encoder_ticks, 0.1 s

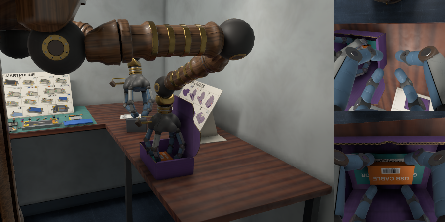R joints 22 95 -116 112 84 -64 61, 548 -1 50, -1 0 -100, 87 49 0, 86, tips 0 -53 179, 53 0 179, 0 53 179, -53 0 179. L joints 60 101 -106 121 108 -58 -9, 552 199 177, -9 -33 -94, -51 82 -24, 40, tips 0 30 179, 30 0 179, 0 -30 179, -30 0 179. Torso joints 347. Base. Camera -121 -951 538, 56 79 -25, 81 -58 1
2295,3123,723,3326,3003,1323,2746,86,0,-53,179,53,0,179,0,53,179,-53,0,179,2735,3196,847,3424,3281,1389,1950,40,0,30,179,30,0,179,0,-30,179,-30,0,179,347,0,0,2048

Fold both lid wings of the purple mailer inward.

2301,3146,745,3340,3029,1310,2743,99,0,-60,179,59,0,179,0,59,179,-60,0,179,2736,3198,851,3425,3284,1387,1950,40,0,29,178,29,0,178,0,-30,178,-29,0,178,343,0,0,2048
